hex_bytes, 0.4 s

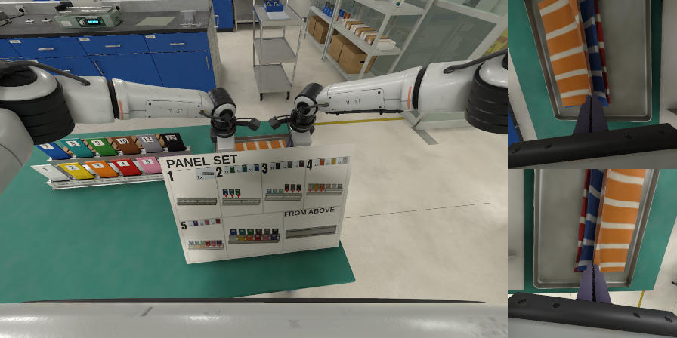R 130 491 465, -3 97 24, -10 -24 96, 2. L -87 491 442, -3 97 24, 11 24 -96, 2. Base. Head 0 52. Camera 538, 0 79 62, 100 0 0

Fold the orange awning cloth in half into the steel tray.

8027D37F782A7EE7FCFE480183B7F37F3801800FE4800800800800800
